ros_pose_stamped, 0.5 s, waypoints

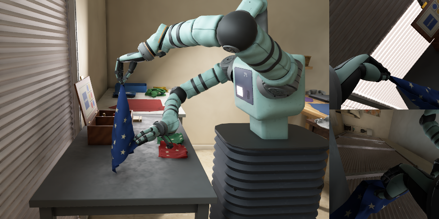R 534 107 129, 82 39 -42, -5 78 62, 32, tips 13 17 105, 17 62 106, 3 62 106. L 586 124 360, 28 -3 -96, -95 17 -28, 0, tips 12 -37 105, 17 -42 105, 4 -37 105. Base. Camera 520 1014 478, -9 -97 -24, -100 8 3
right_pose: {position: {x: 0.5339, y: 0.1071, z: 0.1288}, orientation: {x: 0.132, y: 0.831, z: 0.304, w: 0.446}}
right_gripper: {position: 0.0319}
right_thumb: {thumb_x: 0.0129, thumb_y: 0.0173, thumb_z: 0.1047}
right_index: {index_x: 0.0173, index_y: 0.0616, index_z: 0.1057}
right_middle: {middle_x: 0.0035, middle_y: 0.0618, middle_z: 0.1058}
left_pose: {position: {x: 0.5862, y: 0.1236, z: 0.3600}, orientation: {x: -0.637, y: 0.758, z: -0.102, w: 0.097}}
left_gripper: {position: 0.0000}
left_thumb: {thumb_x: 0.0120, thumb_y: -0.0374, thumb_z: 0.1046}
left_index: {index_x: 0.0175, index_y: -0.0416, index_z: 0.1053}
left_middle: {middle_x: 0.0043, middle_y: -0.0372, middle_z: 0.1049}
base: {forward: 0.0000, left: 0.0000, turn_left: 0.000}

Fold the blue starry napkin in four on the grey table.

right_pose: {position: {x: 0.5435, y: 0.1114, z: 0.1246}, orientation: {x: 0.132, y: 0.831, z: 0.304, w: 0.446}}
right_gripper: {position: 0.0323}
right_thumb: {thumb_x: 0.0130, thumb_y: 0.0169, thumb_z: 0.1048}
right_index: {index_x: 0.0173, index_y: 0.0618, index_z: 0.1057}
right_middle: {middle_x: 0.0035, middle_y: 0.0620, middle_z: 0.1059}
left_pose: {position: {x: 0.5861, y: 0.1234, z: 0.3601}, orientation: {x: -0.637, y: 0.758, z: -0.102, w: 0.097}}
left_gripper: {position: 0.0003}
left_thumb: {thumb_x: 0.0154, thumb_y: -0.0568, thumb_z: 0.0952}
left_index: {index_x: 0.0165, index_y: -0.0271, index_z: 0.0984}
left_middle: {middle_x: 0.0040, middle_y: -0.0316, middle_z: 0.1007}
base: {forward: 0.0000, left: -0.0001, turn_left: 0.000}
